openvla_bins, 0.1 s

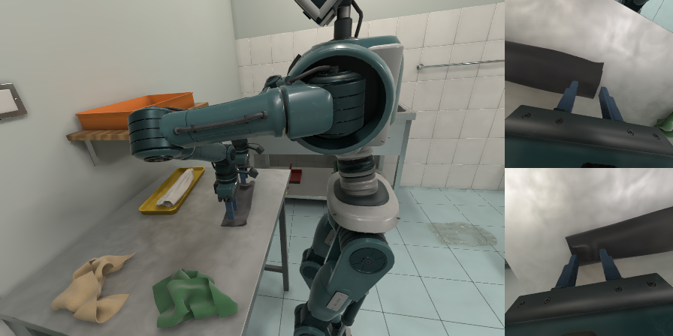R -34 43 1002, 10 90 42, -14 43 -89, 40. L -66 146 794, 10 90 42, -13 43 -89, 40. Base. Camera 1330, -10 -90 -42

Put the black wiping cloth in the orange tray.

129 128 130 126 128 129 152 129 129 129 130 129 128 153 128 128 128
